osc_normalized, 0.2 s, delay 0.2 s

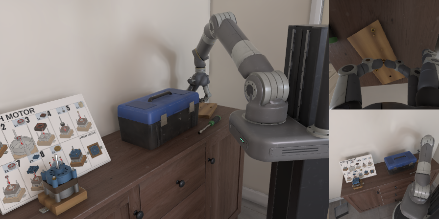R 150 -682 70, 0 0 -100, 58 -82 0, 3, tips 0 -15 158, 30 107 171, 0 11 160, -30 104 172. Base. Camera 473 915 555, -7 -95 -31, -100 8 -3

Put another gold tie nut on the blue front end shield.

[0.003, 0.006, 0.015, 0.000, 0.000, 0.007, 1.00, 0.000, 0.000, 0.000, 0.000, -0.005, 0.001, 0.000, -0.008, -0.001, 0.000, -0.011, 0.006, 0.000, 0.000, 0.000]
